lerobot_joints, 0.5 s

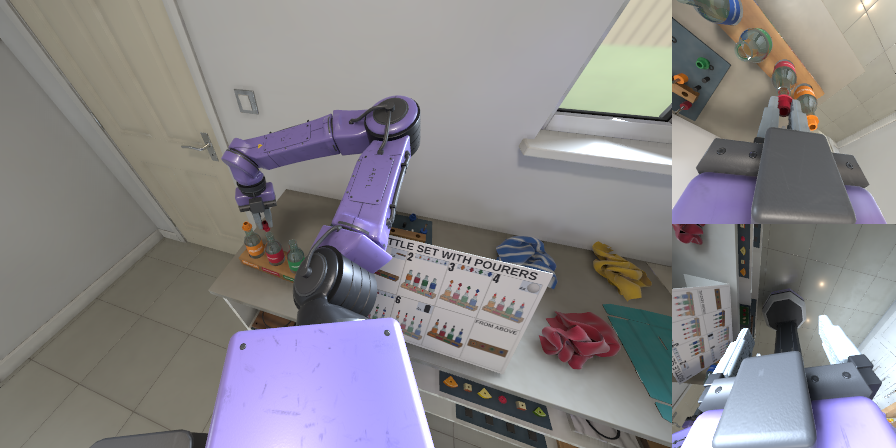R joints 143 19 59 83 103 110 -166, 482 -73 433, 0 0 -100, 0 -100 0, 94. L joints 131 47 -116 119 93 -86 137, -113 566 228, 1 0 -100, -98 -18 -1, 18. Torso joints 825. Base. Head 85 46. Camera 56 81 702, 6 69 -72, 100 -9 0
{"right_j1.pos": 142.6, "right_j2.pos": 19.1, "right_j3.pos": 59.5, "right_j4.pos": 82.6, "right_j5.pos": 103.4, "right_j6.pos": 110.4, "right_j7.pos": -165.7, "right_grip.pos": 100, "left_j1.pos": 131.4, "left_j2.pos": 46.5, "left_j3.pos": -116.2, "left_j4.pos": 118.8, "left_j5.pos": 93.3, "left_j6.pos": -86.1, "left_j7.pos": 137.2, "left_grip.pos": 19, "t1.pos": 824.6, "forward.pos": 0.0, "left.pos": 0.0, "turn_left.pos": 0.0, "pan.pos": 84.9, "tilt.pos": 45.8}

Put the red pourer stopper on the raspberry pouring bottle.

{"right_j1.pos": 142.6, "right_j2.pos": 19.0, "right_j3.pos": 59.5, "right_j4.pos": 82.5, "right_j5.pos": 103.3, "right_j6.pos": 110.4, "right_j7.pos": -165.7, "right_grip.pos": 100, "left_j1.pos": 131.3, "left_j2.pos": 47.2, "left_j3.pos": -114.6, "left_j4.pos": 119.1, "left_j5.pos": 93.7, "left_j6.pos": -84.3, "left_j7.pos": 136.3, "left_grip.pos": 0, "t1.pos": 824.6, "forward.pos": 0.1, "left.pos": 0.0, "turn_left.pos": 0.0, "pan.pos": 84.8, "tilt.pos": 45.7}
